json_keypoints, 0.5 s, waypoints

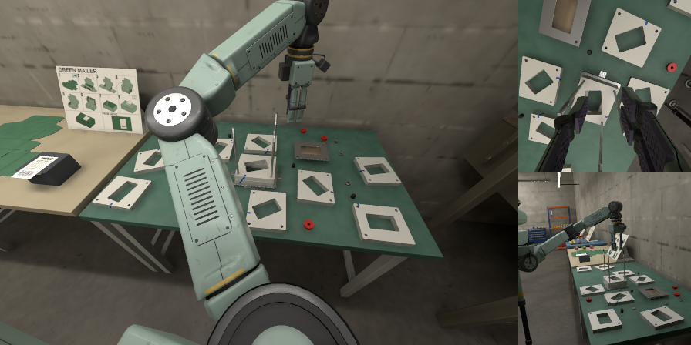R 771 76 293, 1 0 -100, -88 -48 0, 42. Base. Camera 234 23 570, 67 20 -71, 28 -96 0
{"arm": {"points": [770.0, 76.2, 412.5, 797.7, 90.8, 292.7, 743.6, 61.4, 292.4]}, "base": [0.0, 0.0, 0.000]}

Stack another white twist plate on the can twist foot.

{"arm": {"points": [761.3, 45.9, 413.0, 791.3, 37.4, 293.1, 731.9, 54.0, 292.9]}}
